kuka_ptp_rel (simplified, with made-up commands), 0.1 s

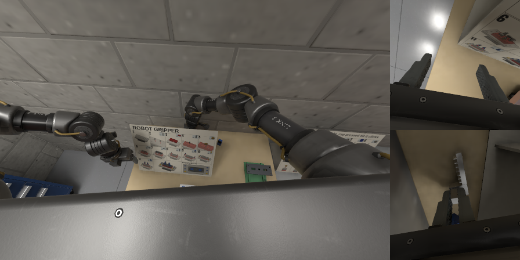R joints 69 -7 -120 51 -50 3 62, 529 2 36, 0 12 -99, -100 -2 0, 11. L joints 82 49 -123 127 -60 -27 -17, 336 317 151, 0 0 -100, 0 -100 0, 76. Torso joints 914. Base. Camera 118 -4 793, 51 -3 -86, -6 -100 0

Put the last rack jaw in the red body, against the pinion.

R: PTP_REL {A1 1.30, A2 0.92, A3 1.00, A4 2.79, A5 -1.06, A6 -0.83, A7 1.08}
R: GRIP(0.3)
L: PTP_REL {A1 0.00, A2 -0.03, A3 -0.01, A4 0.03, A5 -0.02, A6 -0.03, A7 0.06}
